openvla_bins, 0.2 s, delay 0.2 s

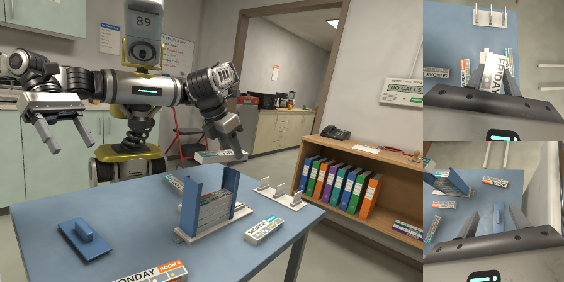R -297 6 503, 53 84 -12, -44 16 -88, 66. L 59 29 644, 38 77 52, 54 27 -80, 41. Base. Camera 1232, 13 -96 -24

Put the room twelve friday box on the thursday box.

128 128 128 128 128 128 153 122 138 127 130 120 126 79 128 128 128
